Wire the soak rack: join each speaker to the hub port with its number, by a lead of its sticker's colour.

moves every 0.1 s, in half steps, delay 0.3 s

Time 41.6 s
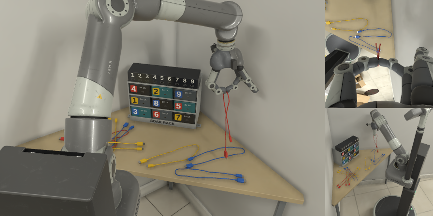C536 R557653485511599498595490529000t500488658i530605672m500508660r470602674e467563438

hold
hold
hold
hold
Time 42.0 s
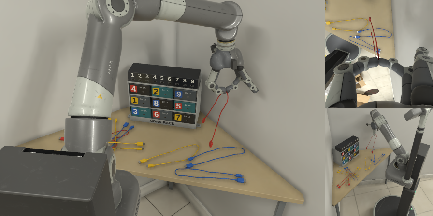C536 R557653485511599498595490529000t500488658i530605672m500508660r470602674e467563438

hold
hold
hold
hold
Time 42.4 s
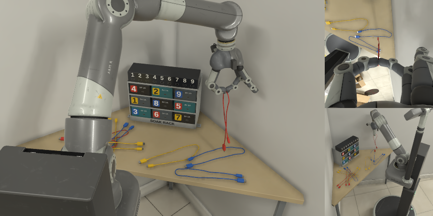C536 R557653485511599498595490529000t500488658i530605672m500508660r470602674e467563438

hold
hold
hold
hold
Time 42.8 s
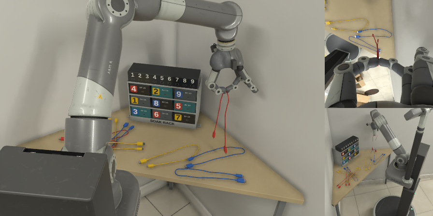C536 R557653485511599498595490529000t500488658i530605672m500508660r470602674e467563438

hold
hold
hold
hold
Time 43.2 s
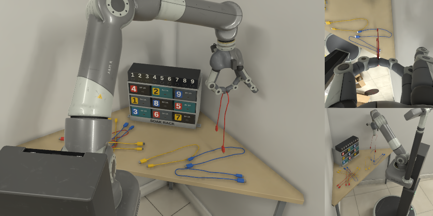C536 R557653485511599498595490529000t500488658i530605672m500508660r470602674e467563438

hold
hold
hold
hold
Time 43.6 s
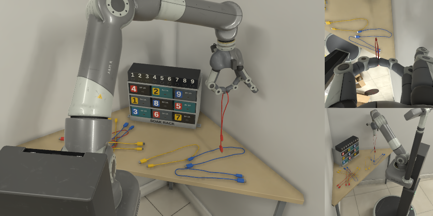C536 R557653485511599498595490529000t500488658i530605672m500508660r470602674e467563438

hold
hold
hold
hold
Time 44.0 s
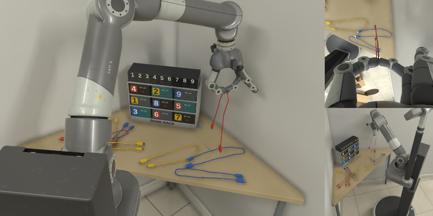C536 R557653485511599498595490529000t500488658i530605672m500508660r470602674e467563438

hold
hold
hold
hold
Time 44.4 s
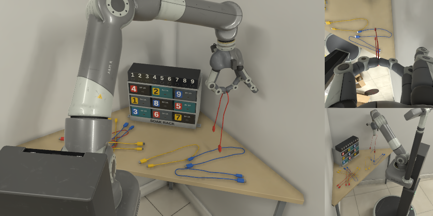C536 R557653485511599498595490529000t500488658i530605672m500508660r470602674e467563438

hold
hold
hold
hold
